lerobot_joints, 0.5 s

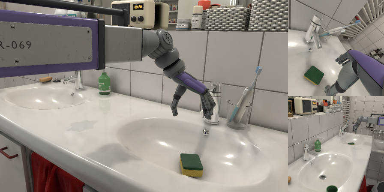R joints -38 89 95 -30 -66 56, 614 349 938, -1 0 -100, 98 -19 -1, 80, tips 15 0 122, 21 95 122, 4 95 123, -13 95 119, -28 95 102. Torso joints 647. Camera 371 -249 1162, 15 95 -27, 99 -15 3
{"j1.pos": -38.0, "j2.pos": 89.2, "j3.pos": 94.8, "j4.pos": -29.5, "j5.pos": -66.2, "j6.pos": 55.7, "grip.pos": 86, "thumb_x.pos": 14.7, "thumb_y.pos": 0.1, "thumb_z.pos": 121.9, "index_x.pos": 21.2, "index_y.pos": 94.5, "index_z.pos": 121.7, "middle_x.pos": 4.2, "middle_y.pos": 95.1, "middle_z.pos": 122.7, "ring_x.pos": -12.5, "ring_y.pos": 95.1, "ring_z.pos": 119.1, "little_x.pos": -27.9, "little_y.pos": 95.0, "little_z.pos": 101.9, "t1.pos": 647.4}

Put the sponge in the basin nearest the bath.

{"done": true}
